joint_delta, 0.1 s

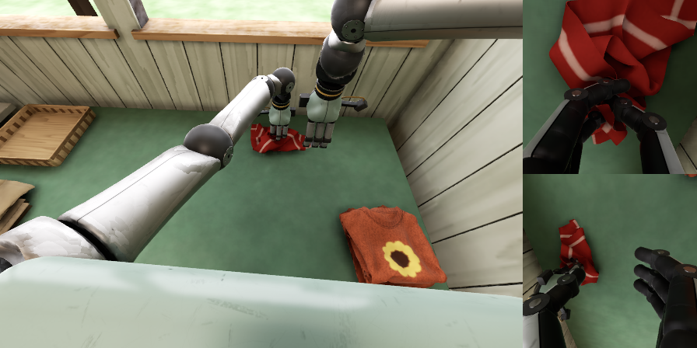R joints 118 25 -113 104 -72 14 -12, 549 -111 231, 14 0 -99, -99 0 -14, 60, tips 0 -40 145, 23 38 146, 0 38 146, -23 38 147. L joints 63 -16 -10 24 -32 -86 -128, 704 -17 50, 2 -1 -100, 100 3 2, 0, tips 0 2 143, 23 13 139, 0 -15 150, -23 1 144. Torso joints 740. Base. Head 5 57. Camera 126 4 653, 54 4 -84, 8 -100 0

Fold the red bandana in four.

R501500500500500501500501t500500500i500501500m500501500r500500500 L470495505551568470434500t500476484i500501500m500524490r500510495 B500500500 E500499
